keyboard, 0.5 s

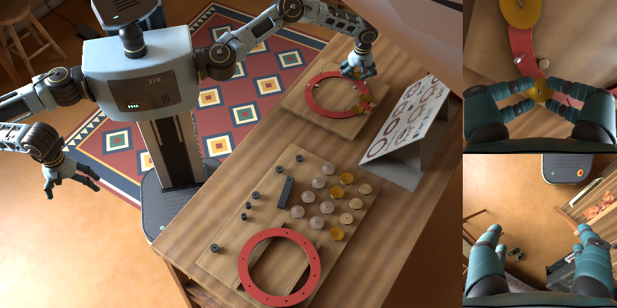R -529 1032 651, 0 100 0, 99 0 15, 112, tips 19 -66 131, 19 66 131, -19 66 131, -19 -66 131. L 387 1209 1199, 0 100 -1, -100 0 4, 14, tips 19 15 109, 19 -15 108, -19 -16 109, -19 16 109. Base. Camera 1248, -6 81 58, 100 7 0

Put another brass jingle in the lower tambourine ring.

L> f8 x14
